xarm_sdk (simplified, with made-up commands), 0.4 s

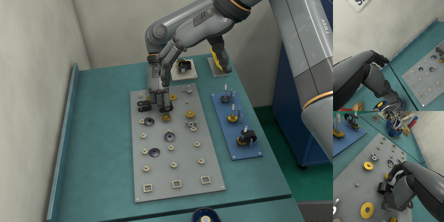R 594 -210 26, 0 1 -100, 5 100 1, 18, tips 17 23 108, 26 70 109, 6 44 76, -13 40 66. L 497 92 368, 0 0 -100, -100 0 0, 96, tips 17 13 122, 29 -106 123, 6 -107 125, -18 -107 121. Camera 516 642 753, 7 -75 -66, -100 -1 -8
right.set_servo_cartesian([593.7, -210.3, 26.4, 179.4, -0.2, 177.4])
right.set_gripper_position(155)
right.move_thumb(17.1, 23.0, 107.9)
right.move_index(26.0, 69.6, 108.9)
right.move_middle(5.6, 44.3, 75.7)
right.move_ring(-13.1, 40.3, 66.4)
left.set_servo_cartesian([497.4, 91.8, 368.3, 180.0, 0.0, -90.0])
left.set_gripper_position(850)
left.move_thumb(16.9, 12.7, 122.0)
left.move_index(29.1, -106.0, 123.5)
left.move_middle(5.6, -106.9, 124.6)
left.move_ring(-18.0, -107.0, 121.0)

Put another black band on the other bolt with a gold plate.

right.set_servo_cartesian([593.5, -210.2, 26.7, 179.3, -0.1, 177.4])
right.set_gripper_position(111)
right.move_thumb(17.1, 26.9, 107.9)
right.move_index(25.5, 65.6, 108.9)
right.move_middle(5.6, 44.1, 76.2)
right.move_ring(-13.3, 40.4, 65.9)
left.set_servo_cartesian([497.0, 91.6, 368.5, 180.0, 0.0, -90.0])
